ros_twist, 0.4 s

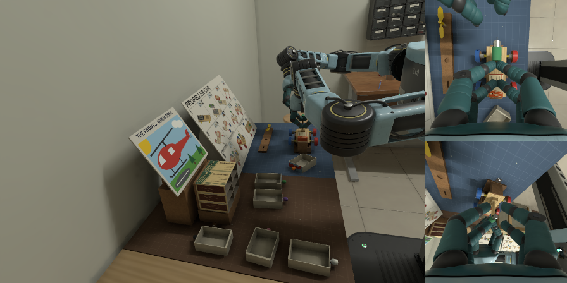R 430 -145 123, -22 53 -82, -91 -40 -1, 15, tips 19 -16 131, 19 15 130, -19 15 131, -19 -16 130. L 413 -47 99, 0 -42 -91, -100 0 0, 0, tips 18 6 131, 19 -7 131, -19 -5 131, -19 8 131. Base. Camera 407 847 450, 35 -84 -41, -94 -32 -14

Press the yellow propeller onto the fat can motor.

right_twist: {linear: {x: 0.082, y: -0.017, z: 0.017}, angular: {x: -0.50, y: -0.58, z: 1.45}}
right_gripper: {position: 0.017}
right_thumb: {thumb_x: 0.000, thumb_y: -0.010, thumb_z: 0.004}
right_index: {index_x: 0.000, index_y: 0.012, index_z: 0.006}
right_middle: {middle_x: 0.000, middle_y: 0.014, middle_z: 0.004}
right_ring: {ring_x: 0.000, ring_y: -0.012, ring_z: 0.006}
left_twist: {linear: {x: 0.001, y: 0.001, z: 0.000}, angular: {x: 0.00, y: 0.00, z: 0.00}}
left_gripper: {position: 0.000}
left_thumb: {thumb_x: 0.000, thumb_y: -0.016, thumb_z: -0.006}
left_index: {index_x: 0.000, index_y: 0.023, index_z: -0.011}
left_middle: {middle_x: 0.000, middle_y: 0.021, middle_z: -0.009}
left_ring: {ring_x: 0.000, ring_y: -0.021, ring_z: -0.011}
cmd_vel: {linear: {x: 0.000, y: 0.000}, angular: {z: 0.000}}
